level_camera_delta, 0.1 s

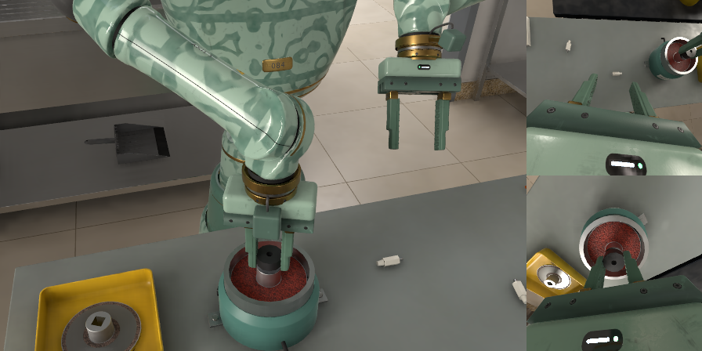R 11 511 487, 0 100 0, 99 0 -13, 32. L 232 426 644, -2 81 -59, -100 -2 0, 58. Camera 620, 0 61 80, 100 -1 0

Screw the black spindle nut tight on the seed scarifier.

R502501500500555500468 L501500500
